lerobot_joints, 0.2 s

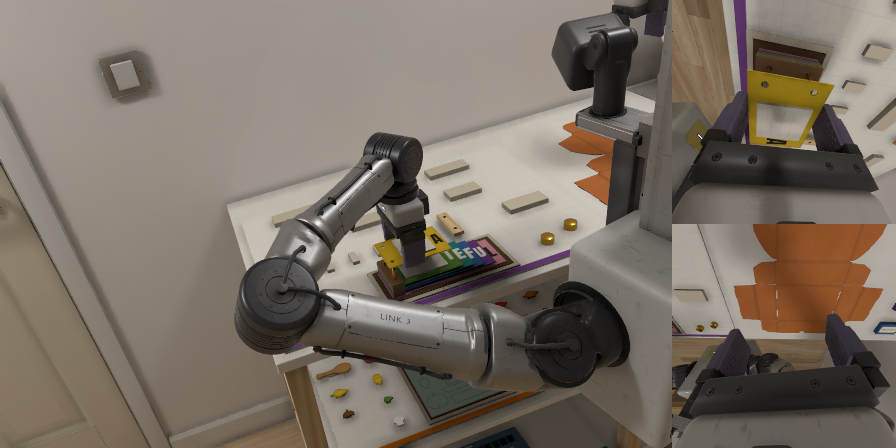R joints 164 49 -133 89 -48 111 -150, 402 -372 273, 0 0 -100, 0 -100 0, 94. L joints 134 60 -104 128 122 -96 -34, 349 255 88, 0 0 -100, 98 -21 0, 79. Torso joints 86. Base. Camera -381 684 684, 78 -33 -53, -48 -86 -16
{"right_j1.pos": 163.9, "right_j2.pos": 48.9, "right_j3.pos": -132.9, "right_j4.pos": 89.1, "right_j5.pos": -48.0, "right_j6.pos": 110.6, "right_j7.pos": -149.9, "right_grip.pos": 100, "left_j1.pos": 134.1, "left_j2.pos": 59.5, "left_j3.pos": -103.8, "left_j4.pos": 127.9, "left_j5.pos": 122.2, "left_j6.pos": -96.2, "left_j7.pos": -34.4, "left_grip.pos": 84, "t1.pos": 86.3, "forward.pos": 0.0, "left.pos": 0.0, "turn_left.pos": 0.0}

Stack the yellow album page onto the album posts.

{"right_j1.pos": 164.0, "right_j2.pos": 48.9, "right_j3.pos": -132.9, "right_j4.pos": 89.1, "right_j5.pos": -48.0, "right_j6.pos": 110.6, "right_j7.pos": -149.9, "right_grip.pos": 100, "left_j1.pos": 133.6, "left_j2.pos": 59.9, "left_j3.pos": -103.9, "left_j4.pos": 128.3, "left_j5.pos": 121.5, "left_j6.pos": -95.9, "left_j7.pos": -34.4, "left_grip.pos": 76, "t1.pos": 86.3, "forward.pos": 0.0, "left.pos": 0.1, "turn_left.pos": 0.0}
